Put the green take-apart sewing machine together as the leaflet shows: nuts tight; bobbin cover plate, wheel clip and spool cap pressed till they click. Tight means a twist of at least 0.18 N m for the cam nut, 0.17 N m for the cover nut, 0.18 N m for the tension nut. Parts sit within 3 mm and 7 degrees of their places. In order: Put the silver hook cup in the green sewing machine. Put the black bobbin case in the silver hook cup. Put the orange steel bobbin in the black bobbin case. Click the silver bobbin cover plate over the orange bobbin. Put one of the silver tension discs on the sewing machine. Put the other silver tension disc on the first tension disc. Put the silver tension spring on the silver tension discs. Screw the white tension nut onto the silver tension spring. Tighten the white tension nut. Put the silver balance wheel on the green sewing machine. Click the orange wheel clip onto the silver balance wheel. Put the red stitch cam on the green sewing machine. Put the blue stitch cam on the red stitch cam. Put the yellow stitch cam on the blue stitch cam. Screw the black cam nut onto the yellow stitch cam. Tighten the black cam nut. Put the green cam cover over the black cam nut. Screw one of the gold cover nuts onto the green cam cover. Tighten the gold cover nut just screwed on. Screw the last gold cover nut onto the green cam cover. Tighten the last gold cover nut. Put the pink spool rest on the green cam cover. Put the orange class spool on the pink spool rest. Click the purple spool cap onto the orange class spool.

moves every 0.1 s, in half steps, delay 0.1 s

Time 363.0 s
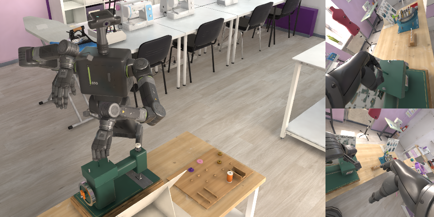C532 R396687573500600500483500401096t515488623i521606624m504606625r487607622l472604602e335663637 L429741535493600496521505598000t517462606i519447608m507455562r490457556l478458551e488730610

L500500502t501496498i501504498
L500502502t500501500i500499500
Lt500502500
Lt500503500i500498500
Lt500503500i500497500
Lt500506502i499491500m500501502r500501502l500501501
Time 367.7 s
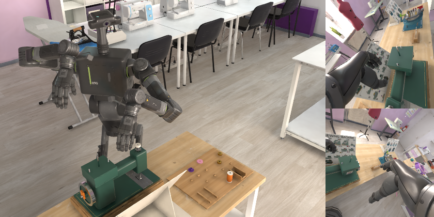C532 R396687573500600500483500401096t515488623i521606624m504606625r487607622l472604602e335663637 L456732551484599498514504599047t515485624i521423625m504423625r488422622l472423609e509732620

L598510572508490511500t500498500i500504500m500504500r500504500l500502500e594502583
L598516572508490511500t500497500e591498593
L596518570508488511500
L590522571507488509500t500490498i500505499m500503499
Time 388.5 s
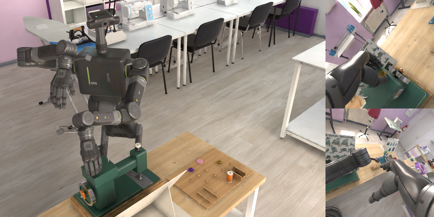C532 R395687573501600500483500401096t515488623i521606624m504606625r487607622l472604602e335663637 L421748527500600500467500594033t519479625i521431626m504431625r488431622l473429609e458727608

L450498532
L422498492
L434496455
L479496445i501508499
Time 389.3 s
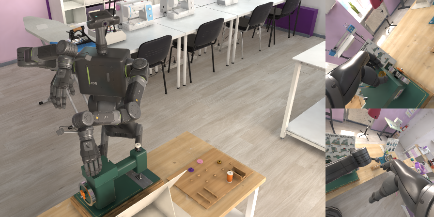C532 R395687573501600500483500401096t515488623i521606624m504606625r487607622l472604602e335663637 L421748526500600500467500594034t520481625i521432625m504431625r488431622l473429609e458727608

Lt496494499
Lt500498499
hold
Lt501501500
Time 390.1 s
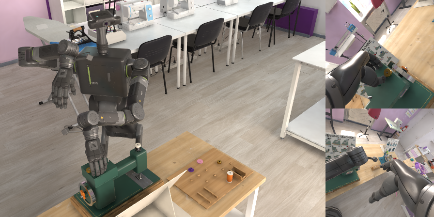C532 R396687573500600500483500401096t515488623i521606624m504606625r487607622l472604602e335663637 L424748526500600500466500594029t515475624i521431625m504431625r488431622l473429609e461729608

hold
L489498532
L474498555
L445498537
L424496493
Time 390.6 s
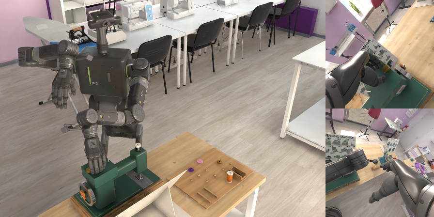C532 R396687573500600500483500401096t515488623i521606624m504606625r487607622l472604602e335663637 L422748531500600500466500594029t515475624i521431625m504431625r488431622l473429609e462732609

L439496457i501507499
L482498446i501509499
L542496473i500502500m500505499
L575496513m500501500e570532497
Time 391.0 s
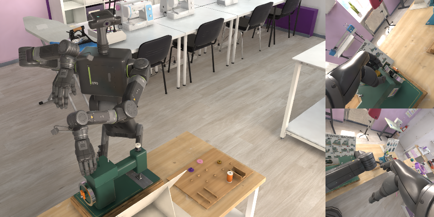C532 R396687573500600500483500401096t515488623i521606624m504606625r487607622l472604602e335663637 L413748525500600500466500594029t515475624i521432625m504431625r488430622l473429609e452724608

L556498548i500499500
L515500560i500499500m500499500
L455500533t498497500
L424498493t499499500
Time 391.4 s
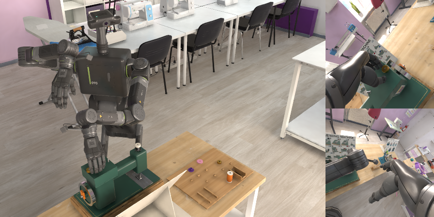C532 R396687573500600500483500401096t515488623i521606624m504606625r487607622l472604602e335663637 L422748531500600499466501594030t515476625i521431625m504432625r488430622l473429609e462732609

L435496457i501505499
L480498446i501509499
L542496471i500502500m501505499
L576496510
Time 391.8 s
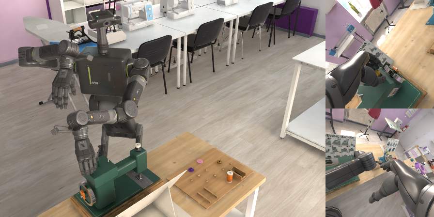C532 R396687573500600500483500401096t515488623i521606624m504606625r487607622l472604602e335663637 L413748526500600500466500594030t515475625i521431625m504429626r488430622l473429609e452724608

L558498550i500499500m500501500
L515500560
L453498534
L420498492
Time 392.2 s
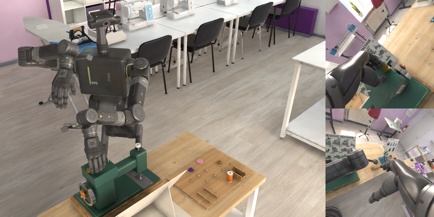C532 R396687573500600500483500401096t515488623i521606624m504606625r487607622l472604602e335663637 L422748531500600499466501594029t515476625i521432625m504432625r488430622l473429609e462732609

L434498455
L477498445i500509499
L540496474i500502500
L572494509e566528496
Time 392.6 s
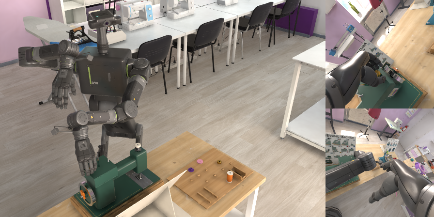C532 R396687573500600500483500401096t515488623i521606624m504606625r487607622l472604602e335663637 L413749525501600500466500594029t515475625i521431625m504431626r488430622l473429609e452724608

L545498528i500499500
L496498525500498500500
L474496514500488500500t494496499
L479498505500474498500t499498500
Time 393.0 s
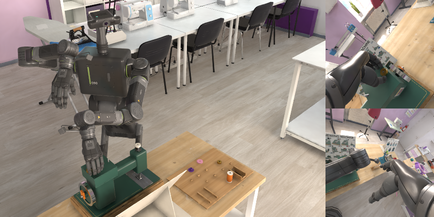C532 R396687573500600500483500401096t515488623i521606624m504606625r487607622l472604602e335663637 L420748528500600500466500594030t515476625i521432625m504432625r488430622l473429609e459728608

L492498501500466498500t500499500
L496496503500466500500t501500500
L500496502500466500500e471468498
L500496502500466500500
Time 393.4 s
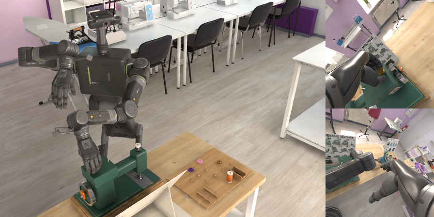C532 R396687573500600500483500401096t515488623i521606624m504606625r487607622l472604602e335663637 L418749528500600500448500585028t514475625i521431625m504432625r488430622l473429609e452725608

L502498502500466500500e469454497
L500498502500468500500
L500496502500478500500
hold
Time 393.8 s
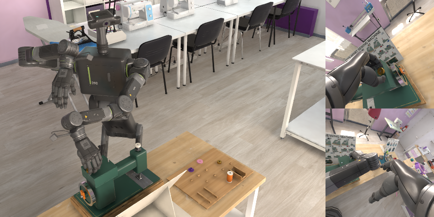C532 R396687573500600500483500401096t515488623i521606624m504606625r487607622l472604602e335663637 L418748528500600500429500571028t515475624i521431625m504432625r488430622l473429609e447717608

hold
hold
hold
L503498504
L505498503t500495500i500506500m500505500r500506500l500505500e508496497
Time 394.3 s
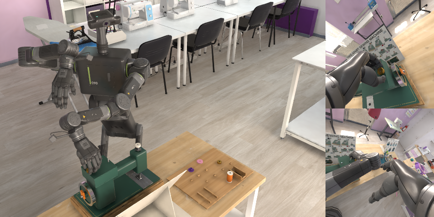C532 R396687573500600500483500401096t515488623i521606624m504606625r487607622l472604602e335663637 L417748528500600500427500568028t515475624i521431625m504432625r488430622l473429609e445715608

L507498503498500500500i500510500r500511500l500511500e514500496
L507498503t500495500i500505500m500505500r500505500e512500496
Lt500496500i500501500m500506500r500506500l500505500
Lt500501500l500502500
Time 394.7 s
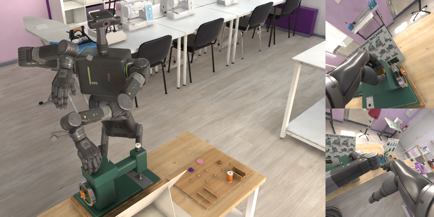C532 R396687573500600500483500401096t515488623i521606624m504606625r487607622l472604602e335663637 L418748528500600499427500568020t515471625i521437626m504436626r488438622l473438609e447716608

Lt501489497i499509498m500503499r500505500l500503500
Lt502478492i499515495m500505497
L501498504500502500500t503468486i499520493m500508495
L503498504500512500500t503470487
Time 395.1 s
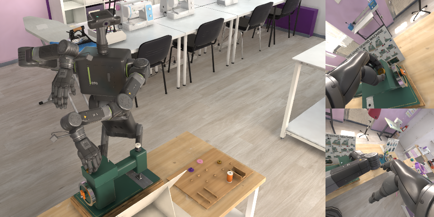C532 R396687573500600500483500401096t515488623i521606624m504606625r487607622l472604602e335663637 L418749528500600500427500568016t515469624i521438626m504437626r488443622l473441609e447716608

L503498506500526500500t502474490i499517494r500501500e541514492
L505498505500536500500t502473489i499519493m501509496
L505498503500540500500t501471488i499521492
L503498504500540502500t499473489i499520493m501508497
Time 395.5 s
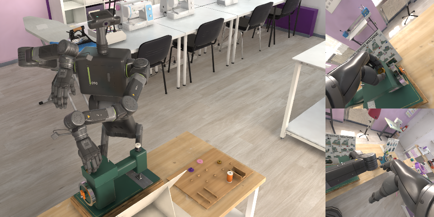C532 R396687573500600500483500401096t515488623i521606624m504606625r487607622l472604602e335663637 L418749528501600499440501580015t518468624i522437626m504438625r488444622l473442609e454718607

L503498504500542502500t498474489i498519493
L501498504500542500500t497475490i497518493
L503498504500540500500t496477491m501507497
L503498504500530500500t495478492
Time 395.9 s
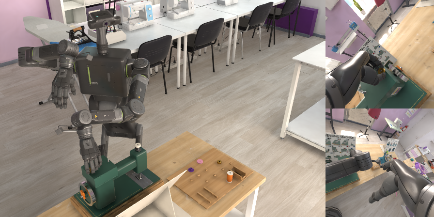C532 R396687573500600500483500401096t515488623i521606624m504606625r487607622l472604602e335663637 L418749528500600499461501592015t519467624i522437626m504438625r488444622l473442609e462723606

L502498502500522500500t495479492i499518494m501506498
L500498502500516500500t494479492
L501498504502514500500t493479492
L503498504502514500500
